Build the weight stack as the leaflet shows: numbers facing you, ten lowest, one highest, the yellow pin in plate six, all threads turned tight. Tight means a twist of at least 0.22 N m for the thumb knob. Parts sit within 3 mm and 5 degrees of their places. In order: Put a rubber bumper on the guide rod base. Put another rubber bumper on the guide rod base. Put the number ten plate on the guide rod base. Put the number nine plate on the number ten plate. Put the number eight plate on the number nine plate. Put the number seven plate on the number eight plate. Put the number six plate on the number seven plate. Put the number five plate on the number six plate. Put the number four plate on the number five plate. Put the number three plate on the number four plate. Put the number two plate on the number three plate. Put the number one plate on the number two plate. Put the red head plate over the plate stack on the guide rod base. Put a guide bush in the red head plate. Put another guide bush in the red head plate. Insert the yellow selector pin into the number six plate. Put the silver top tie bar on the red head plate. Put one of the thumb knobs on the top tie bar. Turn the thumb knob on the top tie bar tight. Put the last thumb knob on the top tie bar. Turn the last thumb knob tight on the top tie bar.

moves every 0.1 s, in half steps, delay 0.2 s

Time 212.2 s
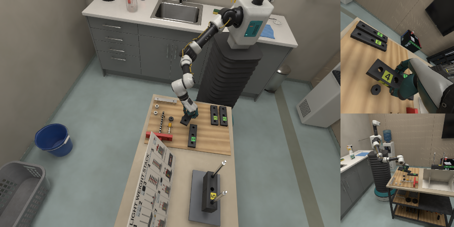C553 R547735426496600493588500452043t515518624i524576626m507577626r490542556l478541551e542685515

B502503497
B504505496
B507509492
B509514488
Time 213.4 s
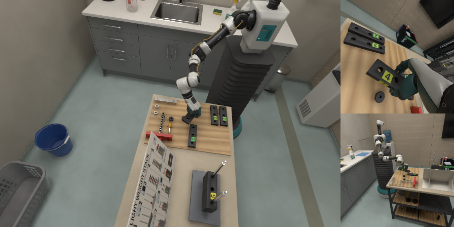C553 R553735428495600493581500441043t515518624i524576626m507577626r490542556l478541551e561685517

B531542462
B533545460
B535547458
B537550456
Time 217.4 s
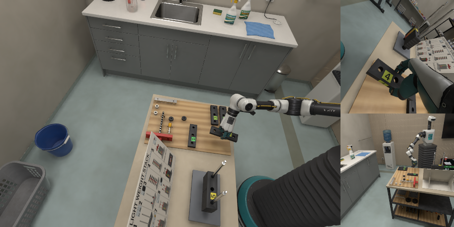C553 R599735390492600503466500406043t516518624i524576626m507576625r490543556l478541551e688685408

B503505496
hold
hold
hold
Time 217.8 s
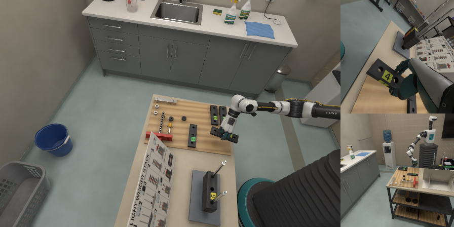C553 R600735389492600503465500406043t516518624i524576626m507577626r490543556l478541551e689685405

hold
hold
R498480490500504500500
R494470483501506499500
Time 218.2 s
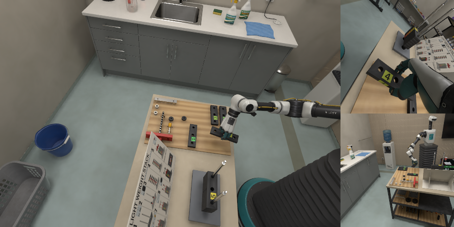C553 R600735390492600503465500406043t516518624i524576626m507576625r490543556l478541551e689685405

R487456470501512499500
R481444459501516499500
R475428448500522497500
R470416440500526497500
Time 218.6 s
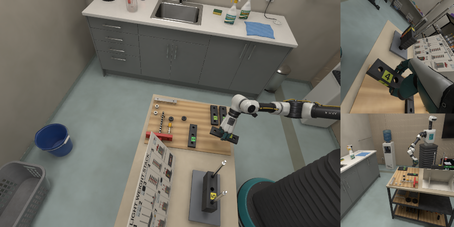C553 R597730386493600504459501409043t516518624i524576626m507576625r490543556l478541551e688685404

R468408433501528499500t501531491m499484496
R468406430501530499500
R472406431500532500500
R474404432500534500500
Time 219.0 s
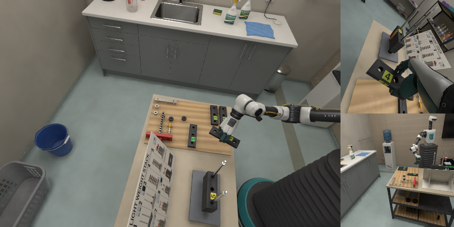C553 R591715374496600505443502418043t516518624i524576626m507577626r490543556l478541551e682687396

R475404431500534500500
R476402430499532501500
R479406430499532501500
R479404430499534501500
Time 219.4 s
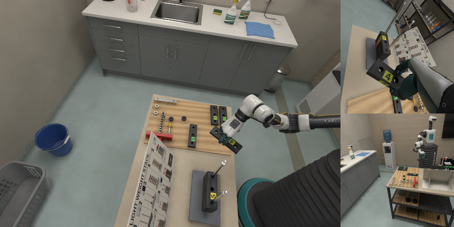C553 R585698360498600506425502434043t515519624i524576626m507577626r490543556l478541551e672688381

R482404430499534501500
R482404427497536503500
R482408427497536503500
R482414424499536501500
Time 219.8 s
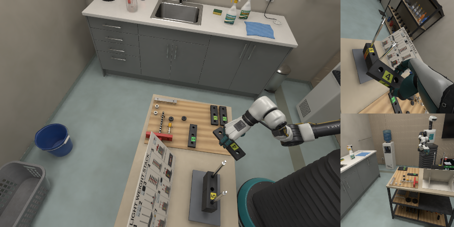C553 R580680346498600505412501453043t515519624i524576626m507577626r490543556l478541551e662684360

R478422420500538503500
R476434415500538503500
R473454415503538503500
R472472417506536503500
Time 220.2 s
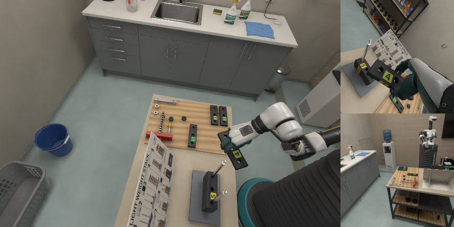C553 R575665330498600503402499479043t515519624i524576626m507577626r490543556l478541551e656673338

R475490423506532503500
R478500431504526504500
R484506442504522504500
R490506453504518504500
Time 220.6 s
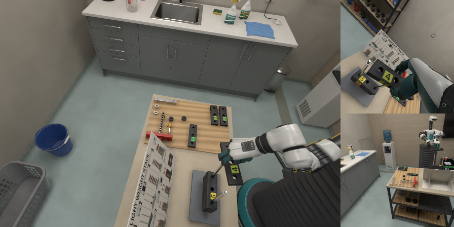C553 R569662314499600506400498503043t515519624i524576626m507577626r490543556l478541551e656662321

R495504465503512503500t504530491m499483494
R497500477501508501500
R500496489
hold
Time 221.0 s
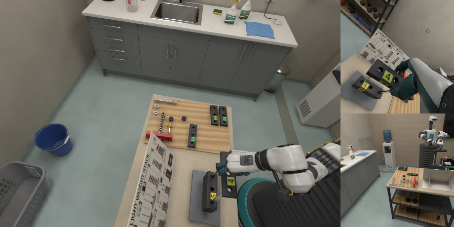C553 R566665305498600509401496514043t516519624i524576626m507577626r490543556l478541551e658658315

hold
hold
hold
hold
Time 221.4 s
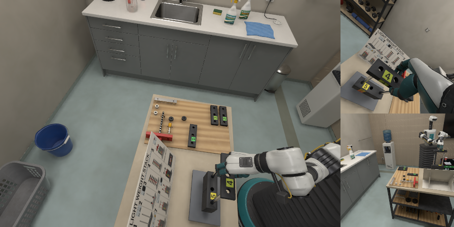C553 R566665305498600509401496515043t517519624i524576626m506576626r490543556l478541551e658657314

R506490497t501530491m499484495
R507488498
hold
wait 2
R503496500501500504500
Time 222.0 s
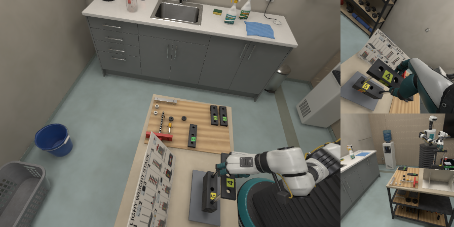C553 R566665305498600509401496515043t516519624i524576626m506576626r490543556l478541551e658658314

R503502500503498506500
R503510500501498504500
R503512500500498503500
R506518500
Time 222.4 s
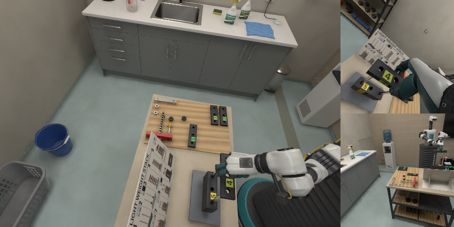C553 R566667305496599510401494514043t516519624i524576626m506576626r490543556l478541551e659659314

R504520499t500530491
R504516499
R504510499
R504500499
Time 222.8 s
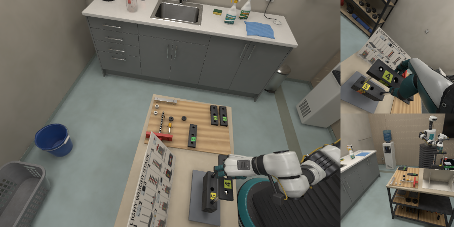C553 R566673305495599510401494514043t515519624i524576626m506576626r490543556l478541551e660663314

hold
hold
R503488497501502501500
R503484497501504501500
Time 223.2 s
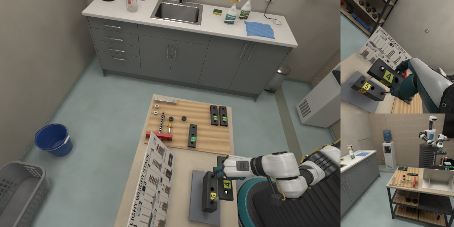C553 R566674305495599510401493514043t515519624i524576626m506576626r490543556l478541551e661665314

hold
R506488497
hold
R506490500
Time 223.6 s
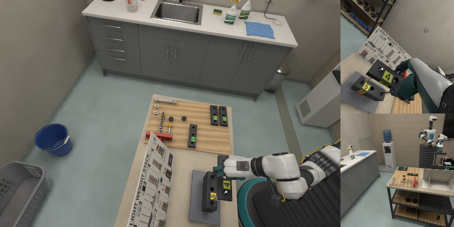C553 R565674305495599510401493516043t514519624i524576626m506577626r490543556l478541551e661664314

R504490501
R503492503
R501492499
R500492497
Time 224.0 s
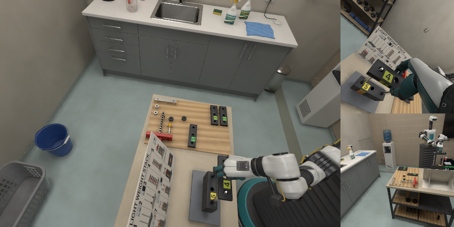C553 R566674305495599510401493516043t514519624i524576626m506577626r490543556l478541551e661664314

hold
R501490496
R504490496
R506490494
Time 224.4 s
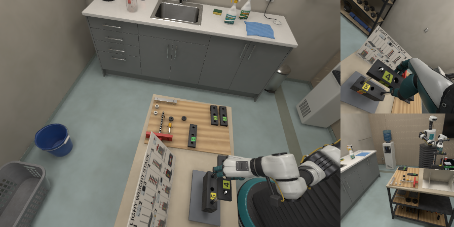C553 R565674305495599510402493516043t514518624i524576626m506576626r490543556l478541551e661664314

R508490497
hold
R506492500
R503492500
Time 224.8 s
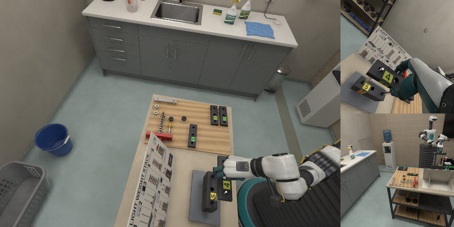C553 R565674305494599510402493516043t514518624i524576626m506576626r490543556l478541551e661664314

hold
hold
hold
R504502499
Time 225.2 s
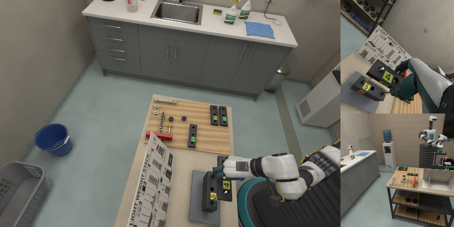C553 R565675305495599510401493516043t514518624i524576626m506576626r490543556l478541551e661665314

R504518499
R504542499t503530491m500484494
R504558499
R504580499
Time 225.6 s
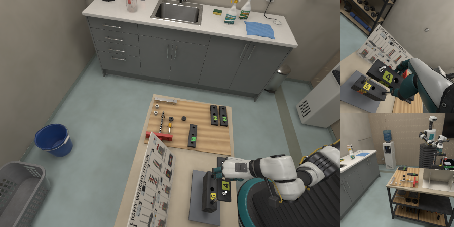C553 R565678305495599510401493516043t514518624i524576626m506576626r490543556l478541551e662666314

R503594497
R503594497
R504586499499502501500
R504572499
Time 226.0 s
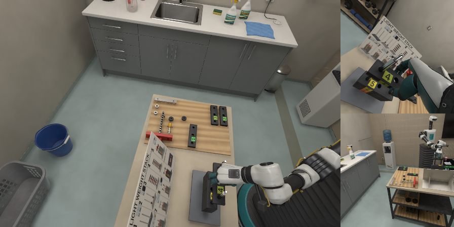C553 R565697305495599511401493516043t515518624i524575626m506576626r490543556l478541551e665673316

R503556497
R503540497
R504528499
R504520499
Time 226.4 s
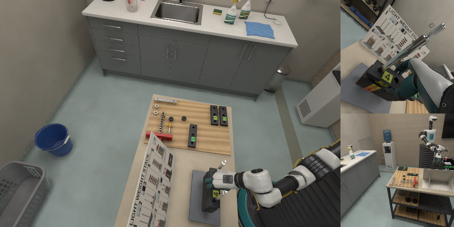C553 R565713305495599510402493517043t515518624i524575626m506576625r490543556l478541551e668679317

R503514497
R503502497
R504494499
hold
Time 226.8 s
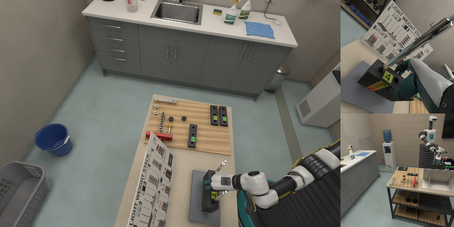C553 R565718305494599510402493517043t515518624i524575626m506576625r490543556l478541551e669681318

hold
R504500499t501516497i499492498m500492498
Rt500501500i500500501m500499500
R504498499t500498500i500502500m500502500
Rt500497500i500504500m500504500
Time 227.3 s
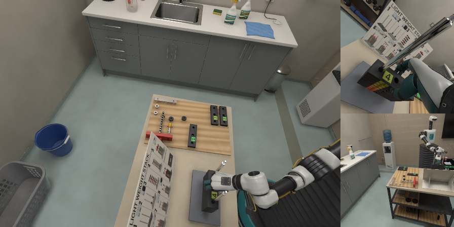C553 R565718305494599510402492517043t515517624i524575625m506576625r490543556l478541551e669681318

Rt500491500i500509500m500509500r500499502l500499501
Ri500509500m500509500r500497503l501497503
Rt500495500i500504500m500504500r500498506l501498505
Rt501500500r500499504
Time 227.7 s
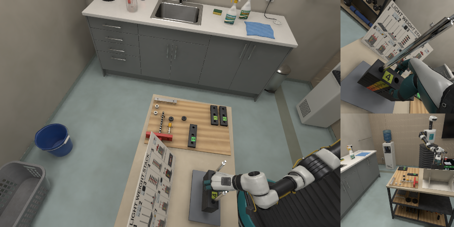C553 R565718305494599510402492517053t515513624i524580626m506581626r490543556l478541551e669681318

R503486497l500500502
R504466496t500501500r500500502l500501503
R501436493t500503500m500499500r500500505l500500504
R497408492501498499500t500510500i499496500m500495499r500500503l501500502
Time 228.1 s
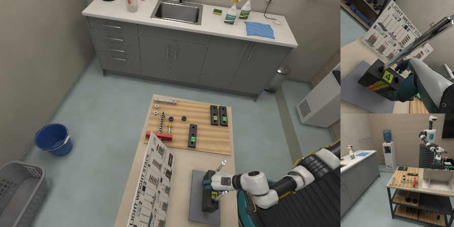C553 R566718305494599510402493517062t515508624i524585626m506585626r490540561l479539556e669680318

R491388492500496497500t500504500i499499499m500498499r500500502l501500502
R489382492501496496500t500510499i499495499m500494499r500500499l500500499
R490382507501496496500t500497500i500499500m500500501r500500501l500500501
R498386528503496494500
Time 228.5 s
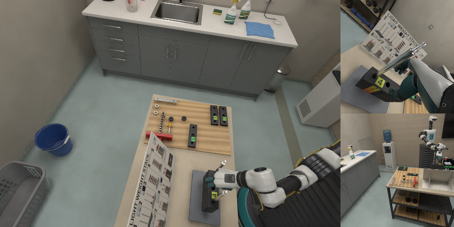C553 R564702304495599510401493515052t515515624i523582626m506582625r490540565l479539559e666675316

R508406558503496494500
R518436585501496493500m500501500
R525476603501496493500
R524506610500498494500
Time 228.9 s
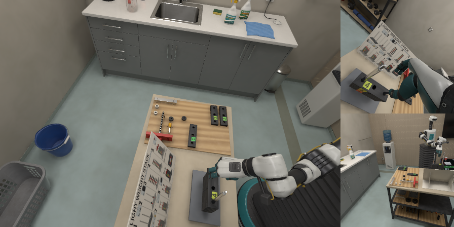C553 R563680309498599511401497512054t515513624i523581625m506581626r490540566l479539560e659665318

R521526610
R520536609500500497500
R521540604500500497500
R521544604
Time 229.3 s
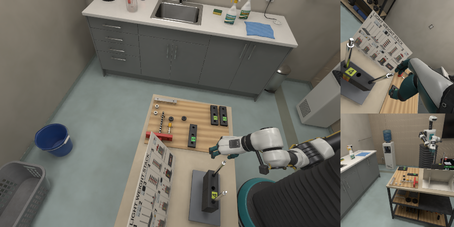C553 R568680332501599511401500511054t515512624i523581625m506582626r490540566l479539560e658673330

R521546604499500499500
R521550604
R521550602
R521550602
